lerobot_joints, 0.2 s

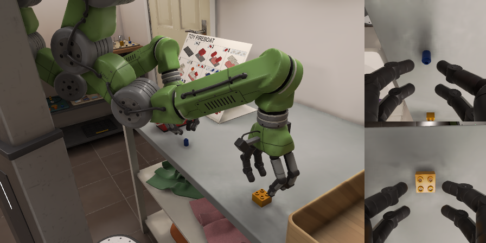R joints 69 -34 65 81 123 144 -16, 194 -498 54, 0 0 -100, 36 93 0, 44, tips 18 -30 146, 18 30 146, -18 30 146, -18 -30 146. L joints -49 -12 45 79 158 126 -14, 292 -184 60, -17 -37 -91, 91 -41 0, 28, tips 18 22 147, 18 -22 146, -18 -22 147, -18 22 147. Torso joints 709. Base. Camera -314 -684 469, 69 58 -44, 61 -79 -7
{"right_j1.pos": 69.4, "right_j2.pos": -34.2, "right_j3.pos": 64.8, "right_j4.pos": 80.6, "right_j5.pos": 122.8, "right_j6.pos": 144.5, "right_j7.pos": -15.7, "right_grip.pos": 35, "right_thumb_x.pos": 18.2, "right_thumb_y.pos": -30.0, "right_thumb_z.pos": 146.4, "right_index_x.pos": 18.4, "right_index_y.pos": 29.8, "right_index_z.pos": 146.2, "right_middle_x.pos": -18.4, "right_middle_y.pos": 29.7, "right_middle_z.pos": 146.2, "right_ring_x.pos": -18.4, "right_ring_y.pos": -29.7, "right_ring_z.pos": 146.3, "left_j1.pos": -48.6, "left_j2.pos": -12.1, "left_j3.pos": 45.2, "left_j4.pos": 78.8, "left_j5.pos": 157.9, "left_j6.pos": 125.6, "left_j7.pos": -13.7, "left_grip.pos": 22, "left_thumb_x.pos": 18.2, "left_thumb_y.pos": 21.9, "left_thumb_z.pos": 146.9, "left_index_x.pos": 18.4, "left_index_y.pos": -22.1, "left_index_z.pos": 146.2, "left_middle_x.pos": -18.4, "left_middle_y.pos": -21.9, "left_middle_z.pos": 147.0, "left_ring_x.pos": -18.4, "left_ring_y.pos": 21.9, "left_ring_z.pos": 146.9, "t1.pos": 709.2, "forward.pos": 0.0, "left.pos": 0.0, "turn_left.pos": 0.0}

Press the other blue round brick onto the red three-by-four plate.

{"right_j1.pos": 69.5, "right_j2.pos": -34.1, "right_j3.pos": 64.7, "right_j4.pos": 80.5, "right_j5.pos": 122.9, "right_j6.pos": 144.4, "right_j7.pos": -15.7, "right_grip.pos": 35, "right_thumb_x.pos": 18.2, "right_thumb_y.pos": -30.0, "right_thumb_z.pos": 146.4, "right_index_x.pos": 18.4, "right_index_y.pos": 29.8, "right_index_z.pos": 146.0, "right_middle_x.pos": -18.4, "right_middle_y.pos": 29.5, "right_middle_z.pos": 146.0, "right_ring_x.pos": -18.4, "right_ring_y.pos": -30.1, "right_ring_z.pos": 146.1, "left_j1.pos": -48.5, "left_j2.pos": -12.2, "left_j3.pos": 44.9, "left_j4.pos": 79.1, "left_j5.pos": 158.4, "left_j6.pos": 124.9, "left_j7.pos": -13.4, "left_grip.pos": 22, "left_thumb_x.pos": 18.2, "left_thumb_y.pos": 21.8, "left_thumb_z.pos": 147.2, "left_index_x.pos": 18.4, "left_index_y.pos": -22.4, "left_index_z.pos": 146.3, "left_middle_x.pos": -18.4, "left_middle_y.pos": -22.4, "left_middle_z.pos": 146.7, "left_ring_x.pos": -18.4, "left_ring_y.pos": 22.5, "left_ring_z.pos": 146.6, "t1.pos": 709.2, "forward.pos": 0.0, "left.pos": 0.2, "turn_left.pos": 0.0}
